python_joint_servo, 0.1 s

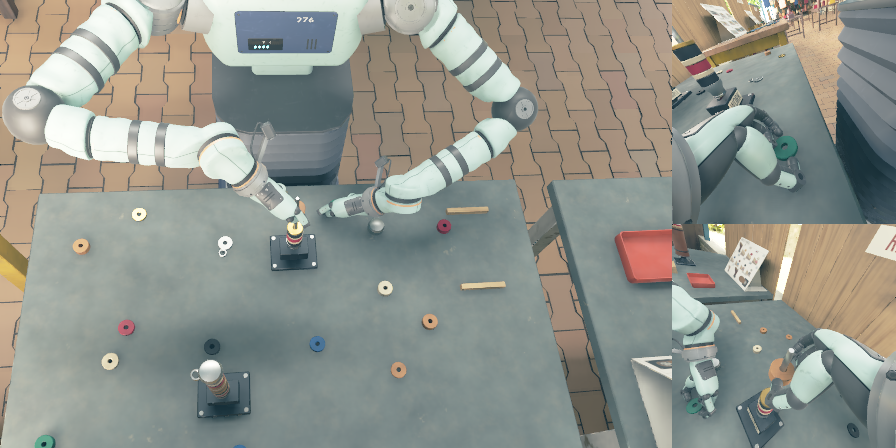R joints 86 57 -73 123 81 -53 86, 432 8 211, -24 40 -88, 86 50 0, 17, tips 13 19 91, 14 58 92, 5 38 53. L joints 45 60 -67 113 109 -49 -5, 319 107 -2, -44 -16 -88, -34 94 0, 23, tips 14 -14 90, 14 -63 91, 5 -37 63. Torso joints 214. Base. Camera 899 -55 1142, -42 13 -90, 9 99 10
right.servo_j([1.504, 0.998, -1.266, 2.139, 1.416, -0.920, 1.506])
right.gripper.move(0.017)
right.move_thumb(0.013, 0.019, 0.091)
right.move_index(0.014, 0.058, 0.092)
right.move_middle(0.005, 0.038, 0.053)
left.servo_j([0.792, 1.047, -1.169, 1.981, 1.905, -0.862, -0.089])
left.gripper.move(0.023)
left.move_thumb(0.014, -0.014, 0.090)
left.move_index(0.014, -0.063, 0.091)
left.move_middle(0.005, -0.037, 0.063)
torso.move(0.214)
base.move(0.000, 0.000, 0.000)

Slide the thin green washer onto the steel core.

right.servo_j([1.411, 0.962, -1.288, 2.121, 1.287, -0.890, 1.510])
right.gripper.move(0.001)
right.move_thumb(0.012, 0.022, 0.089)
right.move_index(0.015, 0.050, 0.089)
left.servo_j([0.789, 1.045, -1.170, 1.977, 1.904, -0.860, -0.094])
left.gripper.move(0.018)
left.move_thumb(0.014, -0.017, 0.090)
left.move_index(0.014, -0.059, 0.091)
left.move_middle(0.005, -0.036, 0.062)
